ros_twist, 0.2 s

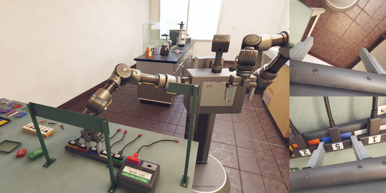R 400 -747 49, 5 -2 -100, 36 93 0, 59. L 316 21 313, 0 0 -100, 0 100 0, 110. Base. Camera 1105 -449 691, -91 -2 -42, -1 100 -2

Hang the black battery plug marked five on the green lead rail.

right_twist: {linear: {x: -0.004, y: -0.001, z: 0.065}, angular: {x: 0.00, y: 0.00, z: 0.00}}
right_gripper: {position: 0.048}
left_twist: {linear: {x: 0.000, y: 0.000, z: 0.000}, angular: {x: 0.00, y: 0.00, z: 0.00}}
left_gripper: {position: 0.110}
cmd_vel: {linear: {x: 0.000, y: 0.000}, angular: {z: 0.00}}
